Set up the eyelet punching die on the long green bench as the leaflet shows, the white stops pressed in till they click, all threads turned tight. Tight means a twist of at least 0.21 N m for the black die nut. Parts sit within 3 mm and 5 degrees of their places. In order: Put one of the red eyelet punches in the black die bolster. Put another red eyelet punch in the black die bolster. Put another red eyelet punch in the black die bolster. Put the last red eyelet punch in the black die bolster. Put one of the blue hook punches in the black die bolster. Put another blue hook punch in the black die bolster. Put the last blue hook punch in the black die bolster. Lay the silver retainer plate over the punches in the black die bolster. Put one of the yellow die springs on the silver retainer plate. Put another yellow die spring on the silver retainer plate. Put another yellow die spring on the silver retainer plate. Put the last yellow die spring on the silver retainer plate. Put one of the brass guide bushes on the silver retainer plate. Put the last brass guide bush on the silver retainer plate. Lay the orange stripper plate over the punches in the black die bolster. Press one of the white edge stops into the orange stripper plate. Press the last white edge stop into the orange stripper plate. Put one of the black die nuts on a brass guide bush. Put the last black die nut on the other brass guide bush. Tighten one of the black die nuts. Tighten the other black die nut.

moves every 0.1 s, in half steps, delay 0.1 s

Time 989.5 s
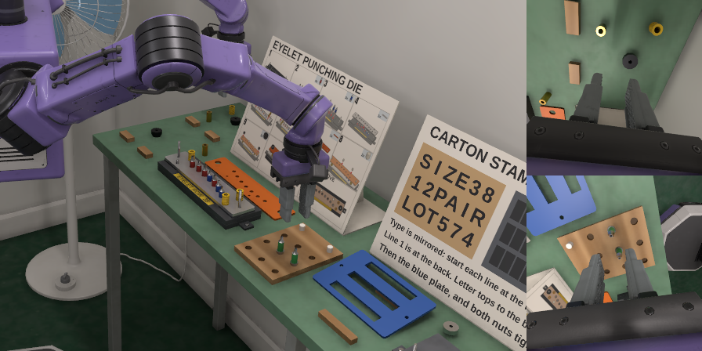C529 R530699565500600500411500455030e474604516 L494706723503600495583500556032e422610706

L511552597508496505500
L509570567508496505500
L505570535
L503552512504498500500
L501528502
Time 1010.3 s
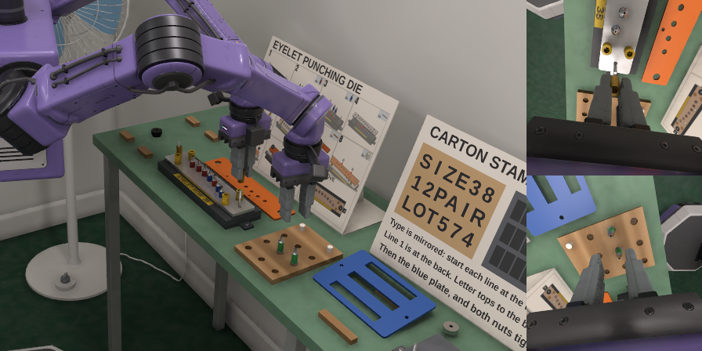C529 R530699565500600500411500455030e474604516 L504701604500600500582500558013e444606647

L501510502
L501522502e510516505
L501532502e515524509
L500532500e515524512
L501528502e512522509
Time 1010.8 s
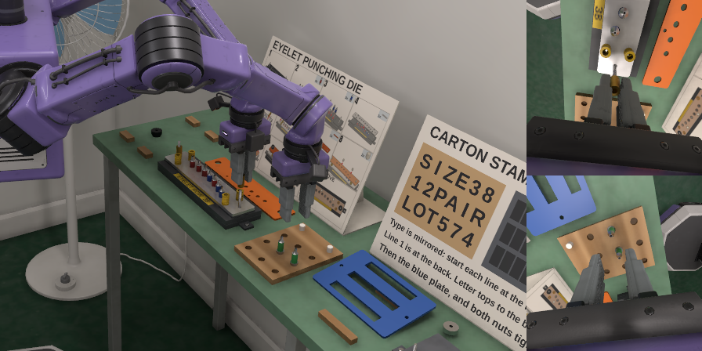C529 R530699565500600500411500455030e474604516 L504705604500600500582500558013e446609648

L500524500e510518508
Le509514506
hold
hold
hold
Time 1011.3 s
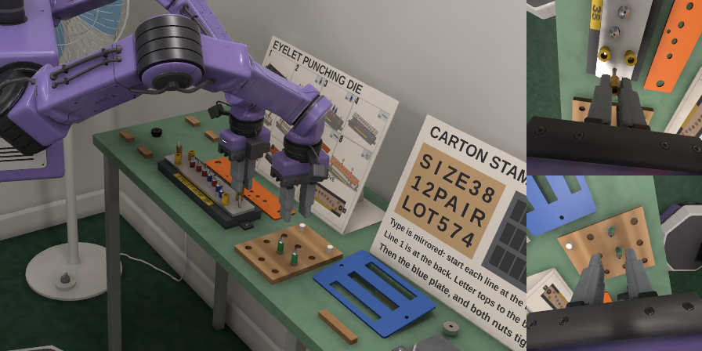C529 R530699565500600500411500455030e474604516 L504708604500600500582500558013e447611649

R509502506 L500508500
R522506512500502500500 L500518500
R546516525500504500500 L500534500e509522504
R567524536500508500500 L500542500e514532508
R583540547500510500500 L500538500e512530509
R587554550500510500500 L500528500e508520502
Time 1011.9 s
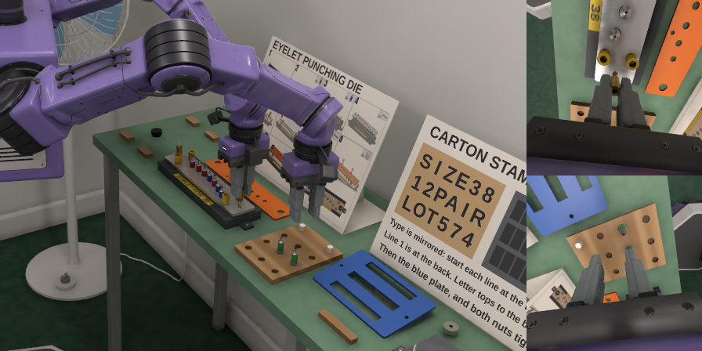C529 R538702569500600500409500458030e480611525 L504714604500600500582500558013e449616650

R570570541500510500500 L500514500e504510500
R547580527501510497500 L500506500500500500511
R525572513501508497500
R510552505
R504526502
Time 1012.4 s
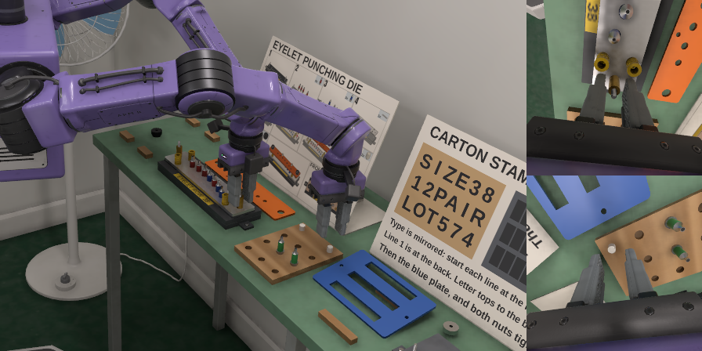C529 R550717576499600500407499464030e487625536 L505717604500600500582500558024e450617650

R500510500 L498498501
R500502500 L498488501
L500474500
L500448500
L500428507
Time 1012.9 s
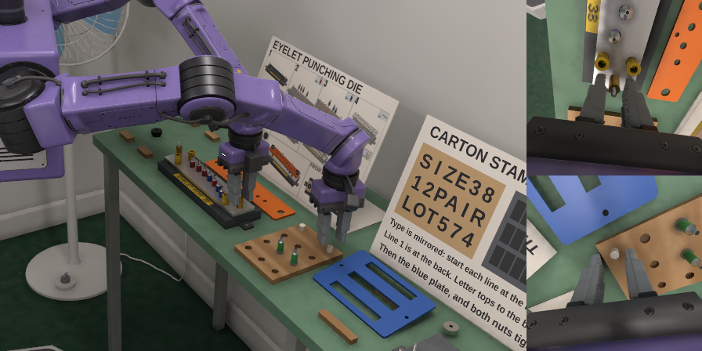C529 R550719576500600500406500465030e487626537 L504714604500600500582500558024e449615650

L502422534
L509434567
L513460598
L517482614500500500540e487486574
L515498620500500500540e489498577
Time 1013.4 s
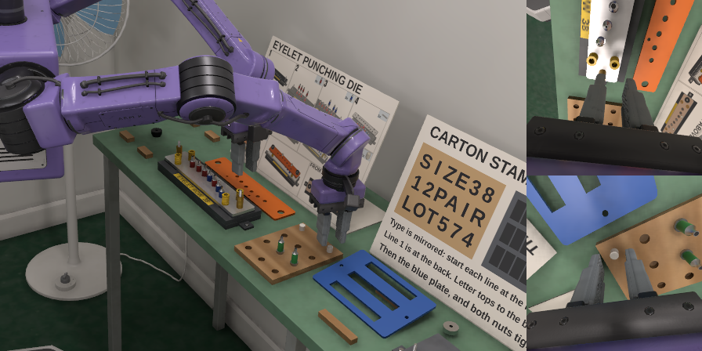C529 R550719576500600500406500465030e487626536 L506701616500600499582500558024e445607661

L514510618500500500533e490506572
L512540599e499520555
L509570575e512538535
L505592542e521548515
L503594520e523550500
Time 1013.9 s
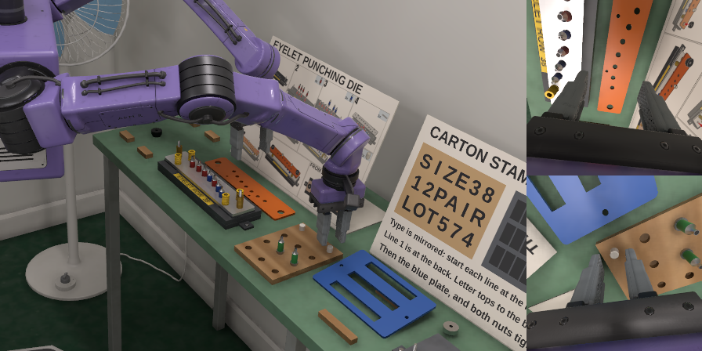C529 R550719576500600500406500465030e487626536 L509708637500600499582501558065e445612672

L500574504e520542495
L500550500502500499500
L499524498
hold
R500500500
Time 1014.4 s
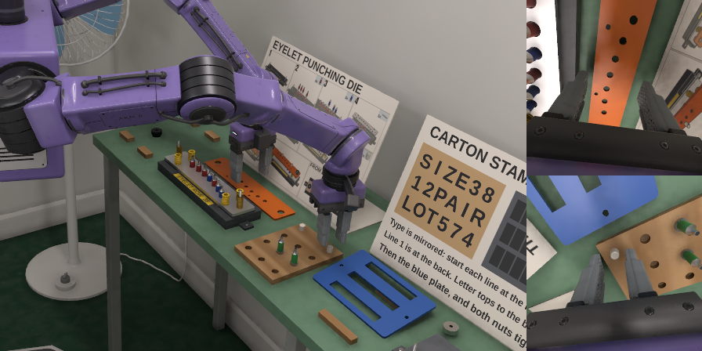C529 R550719576500600500406500465030e487626536 L509721639500600500582500558065e448618671

hold
L500500500
hold
L498506501
L498514501
L498524501
L498532501
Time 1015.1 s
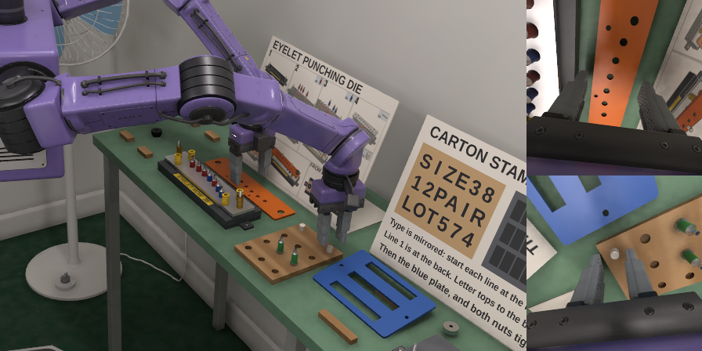C529 R550719576500600500406500465030e487626537 L508723639500600500582500558065e449619671

L500530500
L500522500
L500512500
hold
hold
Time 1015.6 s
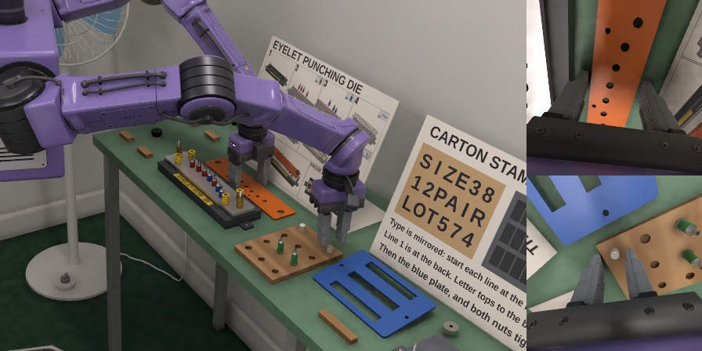C529 R550719576500600500406500465030e487626537 L508728639500600500582500558065e450622670

hold
L500500500500500500483
hold
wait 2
L500492500
L500480500
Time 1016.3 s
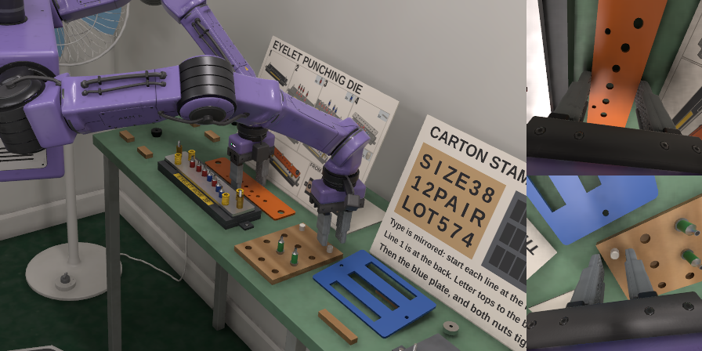C529 R550719576500600500406500465030e487626537 L509728639500600500582500558058e450622670

L500454500
L500424500
L490400495
L472392482e465430512
L451412467
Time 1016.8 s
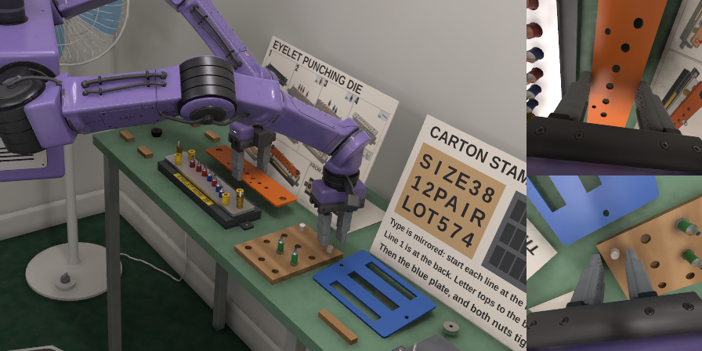C529 R550719576500600500406500465030e487626537 L508717639500600500582500558058e447615672

L435446456
L436478457501506502500
L453494470501518502500
L476500484500530500500
L490500495498540501500
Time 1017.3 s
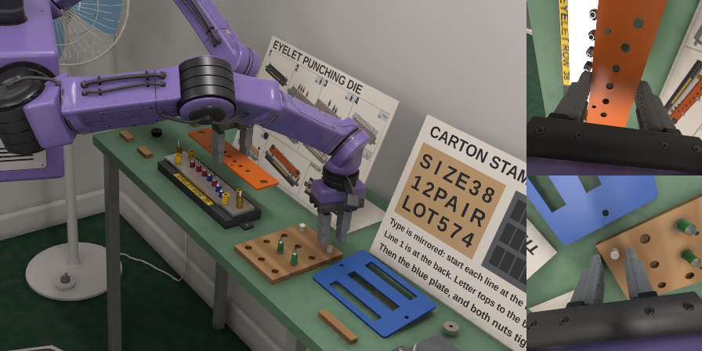C529 R550719576500600500406500465030e487626537 L497705631500600500583500555058e441603671

L494500499498544501500
L494498499500546500500
L496498498500546500500
L494498499500546500500
L496498498500544500500e502516522
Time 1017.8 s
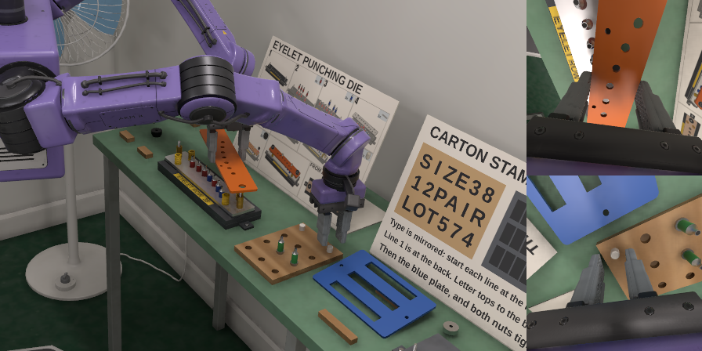C529 R550719576500600500406500465030e487626537 L495706630500600500597500526058e441605674

L494500499500544500500
L494500499500544500500
L496498498500546500500
L496498498500546500500
L496498498500546500500
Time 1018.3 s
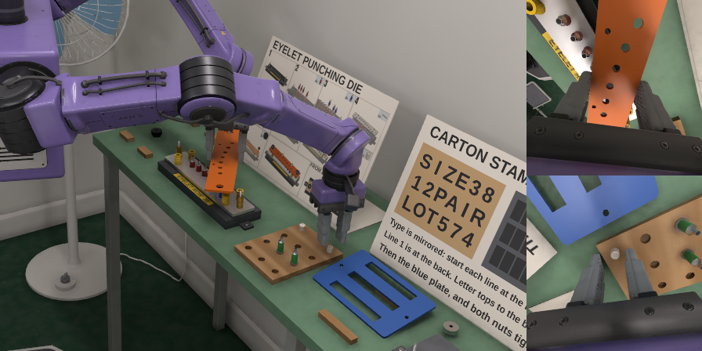C529 R550719576500600500406500465030e487626537 L494706630500600500599500488058e441609679

L496498500500546500500
L494498499500546500500
L494498499500546500500
L496498498500546500500e502518518
L496498498500546500500
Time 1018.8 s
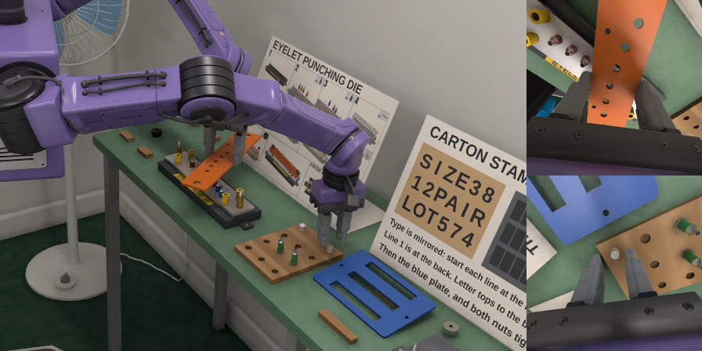C529 R550719576500600500406500465030e487626537 L494706630500600500589500454058e441611682

L497500499500544500500
L497500499499544498500
L496500500499546498500
L494498499500546500500
L494498499500546500500
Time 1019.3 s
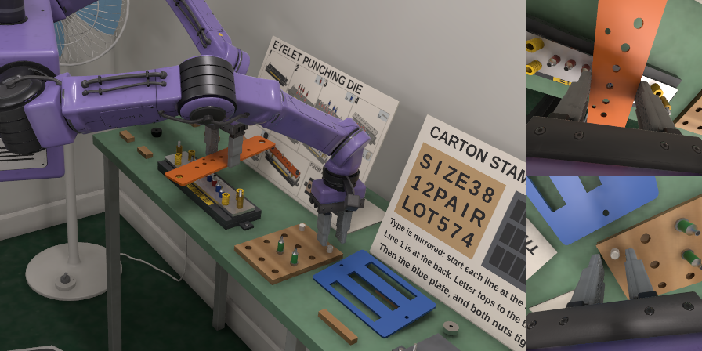C529 R550719576500600500406500465030e487626537 L493706629500600500568500427058e441615685

L494498499500546500500
L496498498500546500500
L496498498500546500500e501520513
L497498499500544500500
L497498499500544500500
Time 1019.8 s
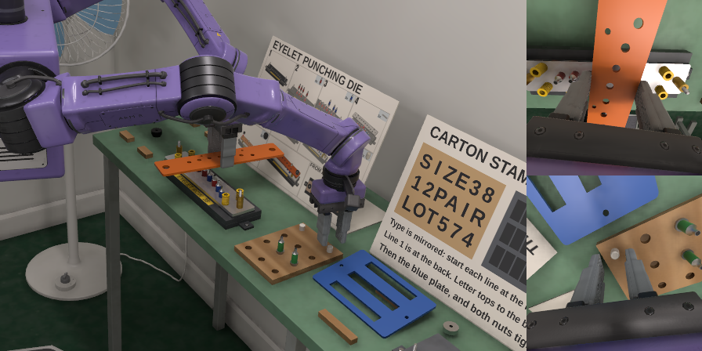C529 R550719576500600500406500465030e487626537 L492706629500600500538500408058e442618688

L496498500500546500500
L496498498500538500500
hold
L500498500500508500500
hold
